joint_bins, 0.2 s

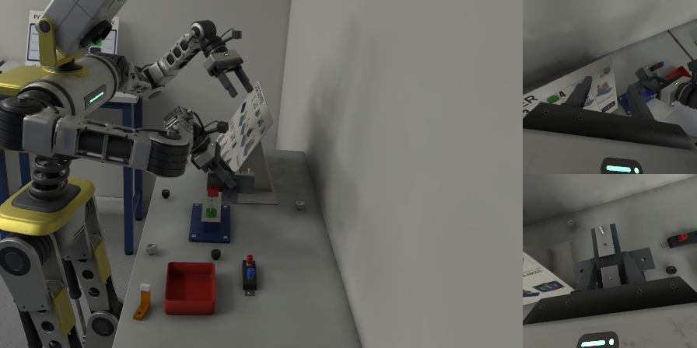R joints 83 -5 -98 100 39 -89 -83, 424 131 151, 67 13 -73, 19 -98 0, 42. L joints -1 66 40 126 -89 87 -1, 393 354 329, 66 -34 -67, -46 -89 0, 62. Torso joints 472. Base. Camera 681 -1250 821, -12 90 -42, 98 17 8

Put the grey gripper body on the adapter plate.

124 120 120 140 124 118 143 74 128 128 128 128 128 128 128 145 128 128 128 128
